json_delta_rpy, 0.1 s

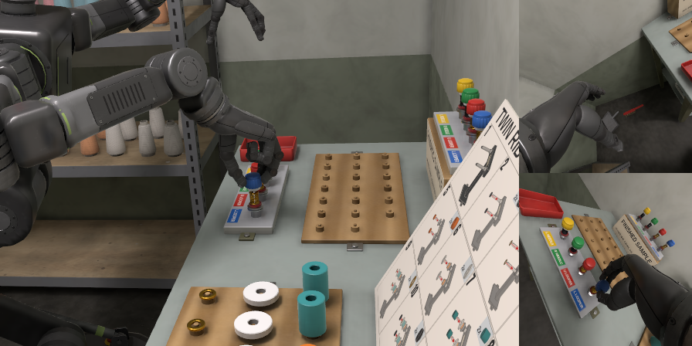R 437 -317 85, 3 2 -100, 94 33 4, 20, tips 15 30 124, 24 65 125, 6 65 125, -10 42 56, -22 42 51. L 468 252 196, 0 0 -100, -100 0 0, 96, tips 15 12 123, 21 -106 124, 4 -106 125, -13 -107 122, -28 -104 102. Base. Camera 362 -1309 508, 8 92 -39, 99 -12 -7

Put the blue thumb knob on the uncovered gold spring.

{"right": {"grip": 0.05}}
